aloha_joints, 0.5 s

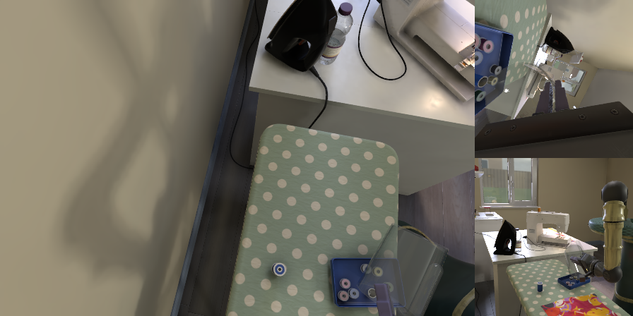R joints -89 79 5 101 122 -91 56, 227 312 138, 84 -53 -6, 35 47 81, 7. Torso joints 753. Camera 412 508 727, 28 -19 -94, -55 -84 0
[-1.551, 1.374, 0.084, 1.754, 2.130, -1.588, 0.982, 0.06, 0.753]

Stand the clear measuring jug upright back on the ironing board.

[-1.443, 1.119, 0.104, 2.091, 1.983, -1.245, 1.240, 0.00, 0.753]
